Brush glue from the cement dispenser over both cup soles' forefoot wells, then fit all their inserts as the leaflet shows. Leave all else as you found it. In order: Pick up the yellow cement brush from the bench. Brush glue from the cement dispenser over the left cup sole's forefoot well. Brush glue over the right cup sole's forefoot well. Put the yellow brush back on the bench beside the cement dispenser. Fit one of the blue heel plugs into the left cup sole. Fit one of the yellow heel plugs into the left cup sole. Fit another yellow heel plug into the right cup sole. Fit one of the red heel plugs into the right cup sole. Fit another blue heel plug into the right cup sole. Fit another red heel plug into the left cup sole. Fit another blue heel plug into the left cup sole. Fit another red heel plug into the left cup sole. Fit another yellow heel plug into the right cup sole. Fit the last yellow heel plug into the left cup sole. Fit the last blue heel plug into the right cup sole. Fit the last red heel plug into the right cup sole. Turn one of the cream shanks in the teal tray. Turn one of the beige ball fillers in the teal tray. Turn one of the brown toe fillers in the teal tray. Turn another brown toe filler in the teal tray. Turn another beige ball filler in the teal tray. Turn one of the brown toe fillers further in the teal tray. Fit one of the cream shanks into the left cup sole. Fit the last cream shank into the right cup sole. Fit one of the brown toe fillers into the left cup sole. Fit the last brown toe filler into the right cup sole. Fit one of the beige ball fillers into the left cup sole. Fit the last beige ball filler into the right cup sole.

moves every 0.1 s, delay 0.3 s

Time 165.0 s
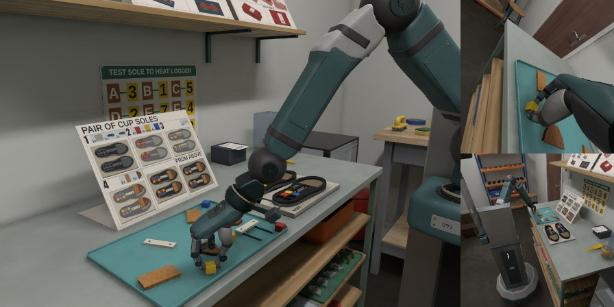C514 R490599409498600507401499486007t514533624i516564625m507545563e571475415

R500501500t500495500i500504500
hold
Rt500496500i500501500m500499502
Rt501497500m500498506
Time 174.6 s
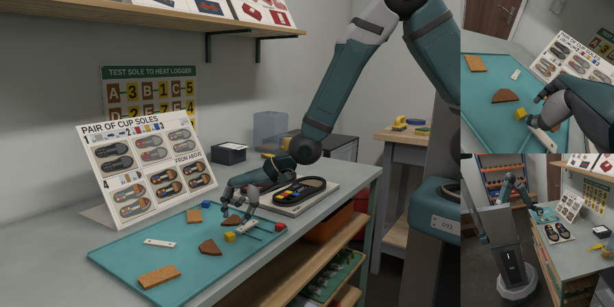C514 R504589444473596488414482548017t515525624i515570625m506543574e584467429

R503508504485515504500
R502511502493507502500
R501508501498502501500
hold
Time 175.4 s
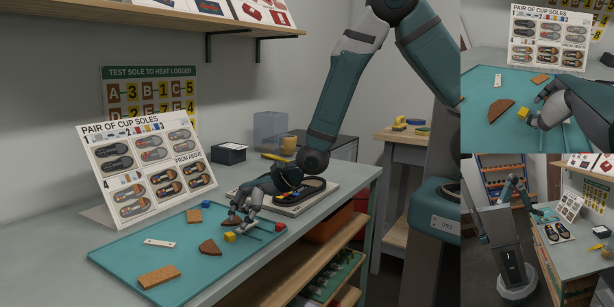C514 R505593446454583467441500581017t515525624i515570625m506543574e580470432

hold
R500492500502498499500
R499486499506494498500
R497486497514486496500
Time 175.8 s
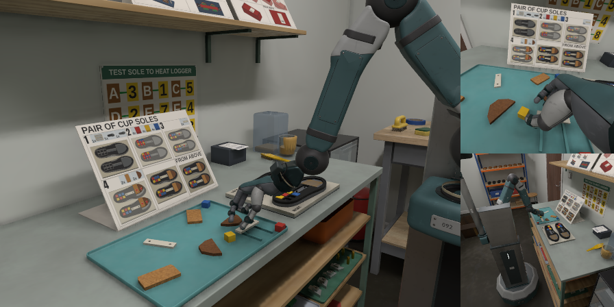C514 R505593445455583467441500581017t515525624i515570625m506543574e580470432

R495491495522478494500
R493496494527473493500
R493499493528471493500
R495501493529471492500
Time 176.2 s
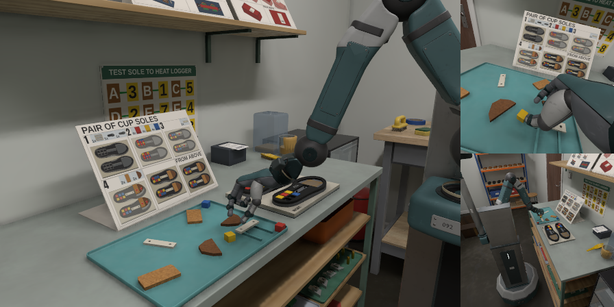C514 R505589445463589473430492571017t515525624i515570625m506543574e584467430

R495501493529471493500
R495501492529470494500
R496502491529470494500
R496502492529470494500
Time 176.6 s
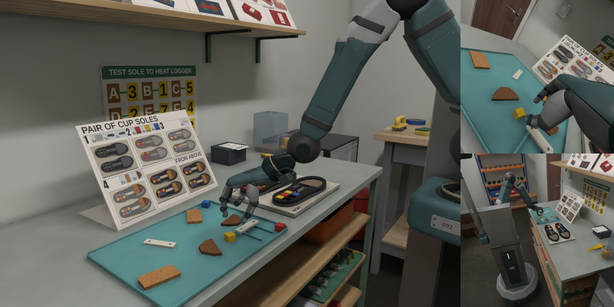C514 R503589444478598500407479530017t515525624i515570625m506543574e584467428

R497503493529471494500
R498503494526474495500
R498504494522478497500
R499507496514486498500
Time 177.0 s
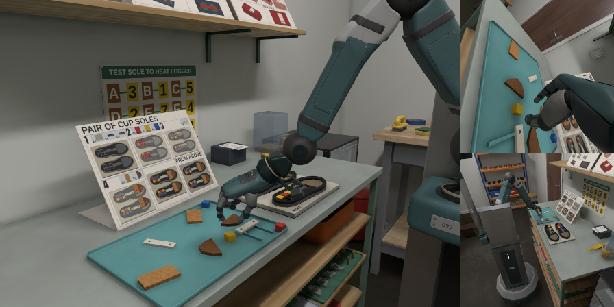C514 R501589442480592533403486480017t515525624i515570625m506543574e583467426

R499511498507493499500
R499508499503497500500
R500503499501499500500
hold
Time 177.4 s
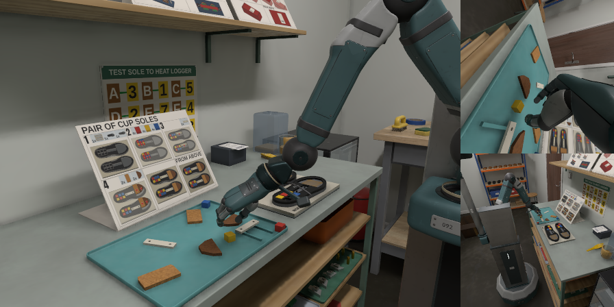C514 R501591441472582550412499452017t515525624i515570625m506543574e581468425

hold
hold
hold
R500500500
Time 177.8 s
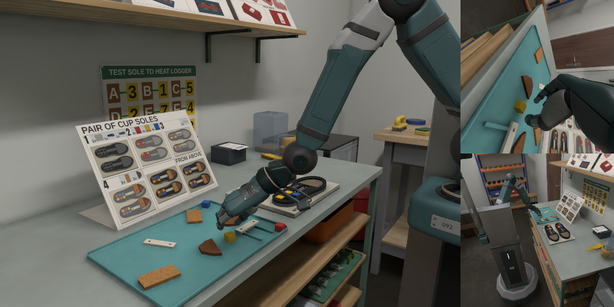C514 R500593441471581551413500451017t515525624i515570625m506543574e579469425

hold
hold
R500493501497503500500
R501486502493506501500
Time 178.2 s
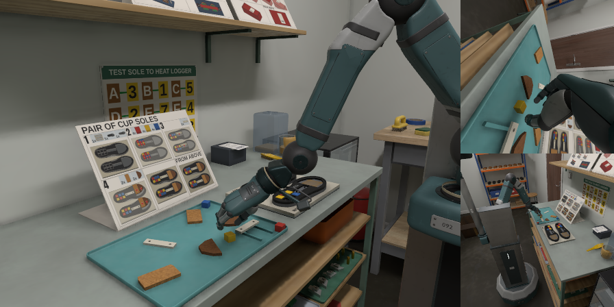C514 R500593441471581551413500451017t515525624i515570625m506543574e579469425

R502486503486514502500
R502491505478522504500
R502497507473527505500
R503500508471529505500
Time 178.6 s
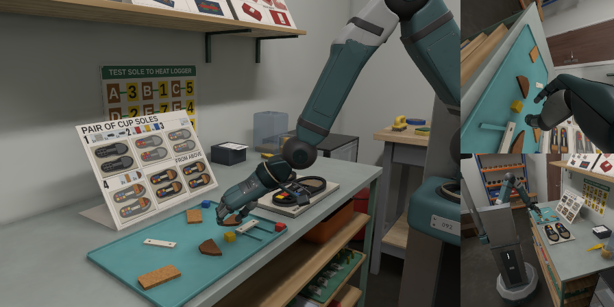C514 R501589441474584547410496457017t515525624i515570625m506543574e581468425

R504501507471529506500
R504501508471530507500
R505502508471530507500
R505502508471530507500
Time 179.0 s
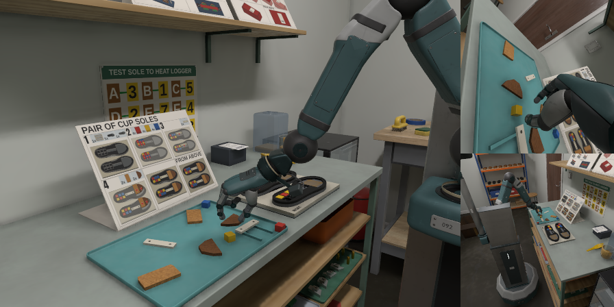C514 R502588443481596520402481500017t515525624i515570625m506543574e584467426

R506502507471529507500
R506503507471529508500
R506503507474526507500
R505504505478522506500
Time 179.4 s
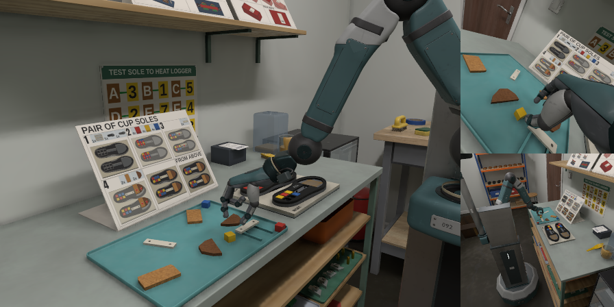C514 R504589444473595488415482549017t515525624i515570625m506543574e584467429

R503508504486514504500
R502511502493507502500
R501508501
hold
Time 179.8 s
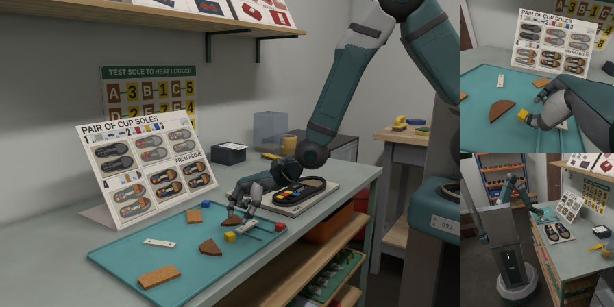C514 R505590445456584468438498579017t515525624i515570625m506543574e583468431

R501500501500500500500
hold
R500500500
hold
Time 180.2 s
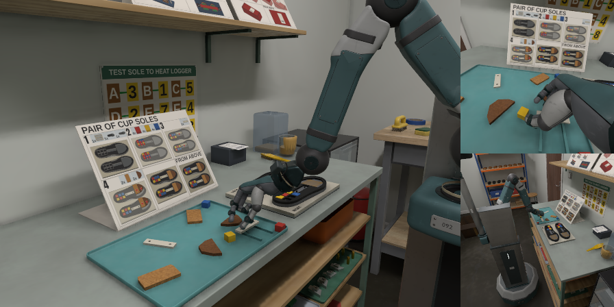C514 R505593446454582467441500581017t515525624i515570625m506543574e580470432

hold
hold
R499493500503498500500
R498486499506494499500
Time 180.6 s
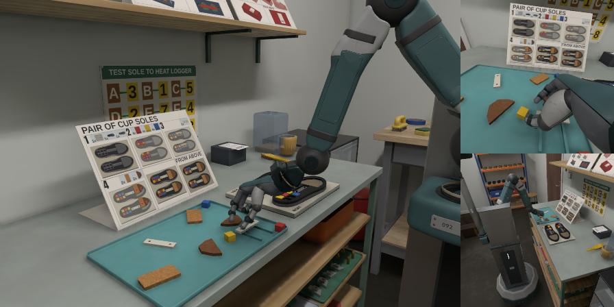C514 R505593446454582467441500581017t515525624i515570625m506543574e580470432

R497486497514486496500
R495491495522478493500
R494497494527473492500
R493499493529471493500
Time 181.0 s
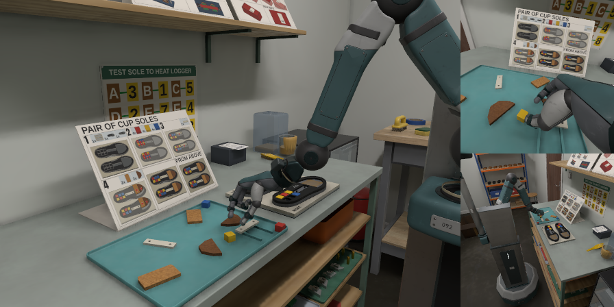C514 R505589446457585469437496577017t515525624i515570625m506543574e582468431

R494500492529471493500
R495501492529471493500
R495501492529471493500
R496502492529470494500
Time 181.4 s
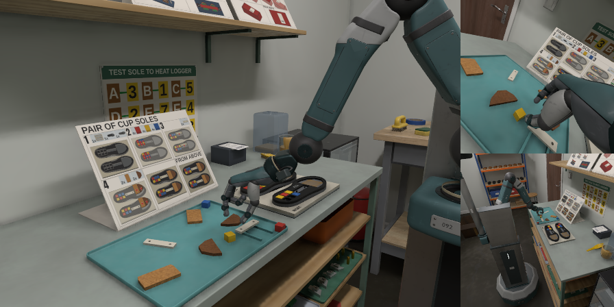C514 R503588444475597493411480542017t515525624i515570625m506543574e584467429

R496502492529470494500
R497503492529471495500
R497503493526474496500
R498504494522478496500
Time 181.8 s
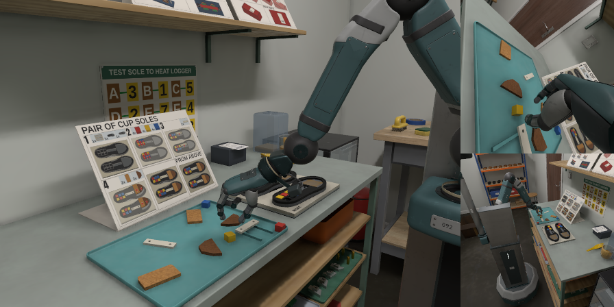C514 R502589443480595525402482492017t515525624i515570625m506543574e583467427

R499507496515485497500
R500511498507493499500
R500508499502498500500
hold
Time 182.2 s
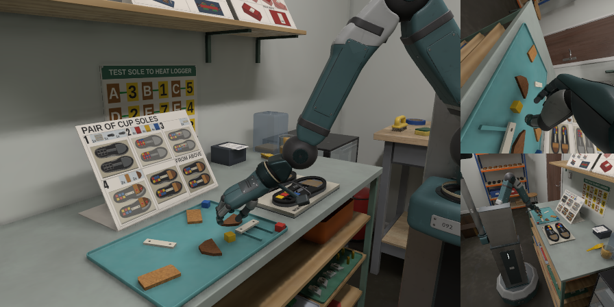C514 R500591441472582550412498453017t515525624i515570625m506543574e581468425

R500500499
R500500500500500500500
hold
R500500500
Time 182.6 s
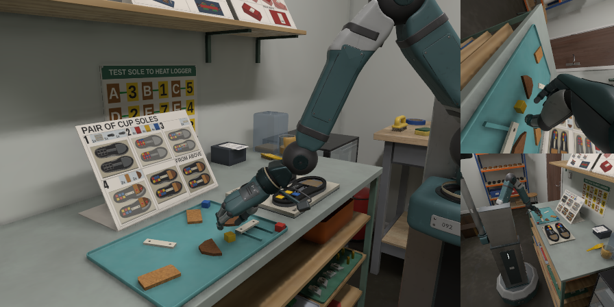C514 R500593441471581551413499451017t515525624i515570625m506543574e579469425

hold
hold
hold
R499505501497503498500
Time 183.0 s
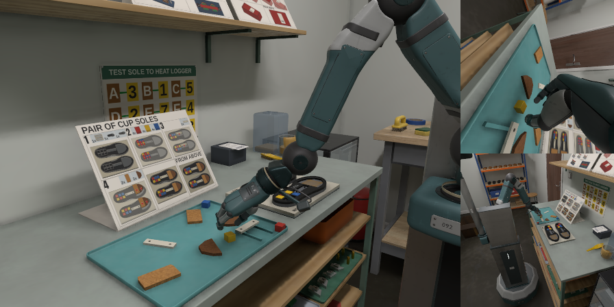C514 R500593441471581551413499451017t515525624i515570625m506543574e579470425

R499510501494505496500
R499514501495505497500
R500515500t500503501i500495500
R500510500
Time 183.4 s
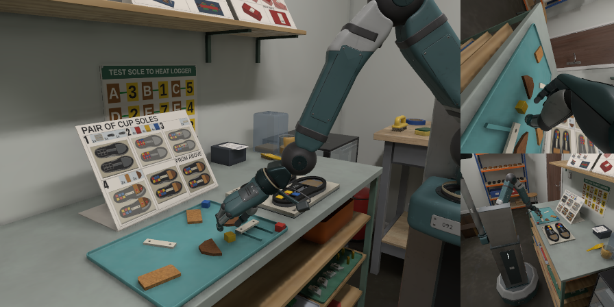C514 R500594441474583549411500454017t515525624i515570625m506543574e578470425

R500504500500500500500t500504500i500495500
hold
Rt500505499i500496499
Rt500503500i500497500
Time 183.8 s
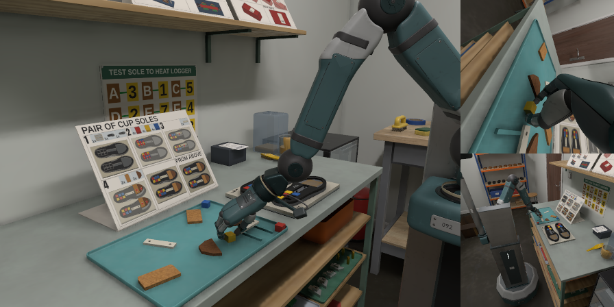C514 R500599441477585547410500456013t515527625i516566626m506543574e574473426

Rt500502499i500496499
Rt501506498i501493498m500500497
R500500500499501500500t501510497i502489496
R500500500496504498500i501490497m500500497
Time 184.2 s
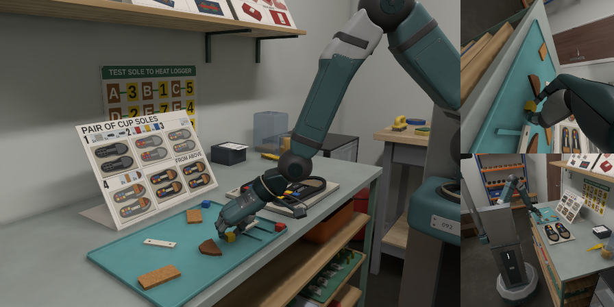C514 R500599441477585547410500456009t515530624i515564625m506543574e574473426

R499500501492507497500m500500497
R498499502488513496500t501510498m500500497
R498499503484518495500m500500497
R498500503482520495500m500500497
